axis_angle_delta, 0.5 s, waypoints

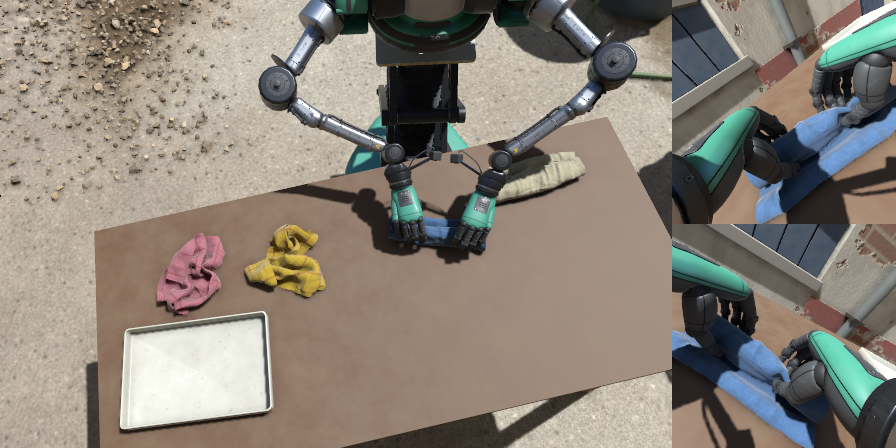R 573 -42 830, 34 23 -91, 93 7 36, 18, tips 14 27 124, 21 69 126, 4 51 124, -13 54 122, -28 56 109. L 586 57 828, 28 -27 -92, -90 27 -35, 36, tips 16 -17 125, 21 -69 126, 4 -66 126, -13 -63 122, -28 -62 109. Base. Camera 1152 -166 2154, -42 -7 -91, 0 100 -7

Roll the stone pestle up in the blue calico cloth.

right position: -0.7 0.3 0.3; rotation: -0.07 -1.00 0.01 15.8; gripper: 0.0; thumb: 0.3 2.0 -0.6; index: -0.1 -1.6 -0.4; middle: 0.1 -0.4 -0.1; ring: 0.0 -0.2 0.0; little: 0.0 -0.1 0.0
left position: -0.7 -0.1 0.2; rotation: -0.12 -0.99 -0.01 15.2; gripper: 2.1; thumb: 0.0 -2.5 -0.5; index: -0.1 1.4 -0.4; middle: 0.1 0.6 -0.2; ring: 0.0 0.4 -0.1; little: 0.0 0.0 0.0
base: 0.0 0.0 0.0
